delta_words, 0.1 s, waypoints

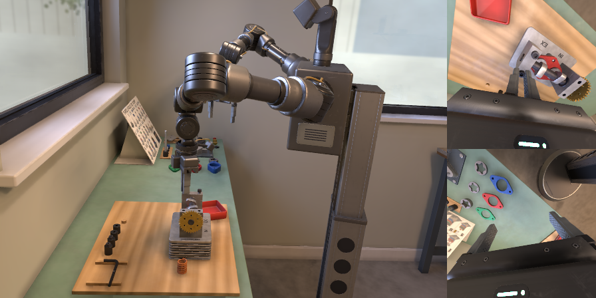R 14 387 1687, 0 100 0, 81 0 -59, 110. L -92 500 1141, 0 100 0, 36 0 -93, 12. Base. Camera 1533, 2 30 95, 100 -6 0

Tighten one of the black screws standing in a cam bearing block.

R right 0 tipaway 0 L right 0 ccw 43 open 6 B500500500
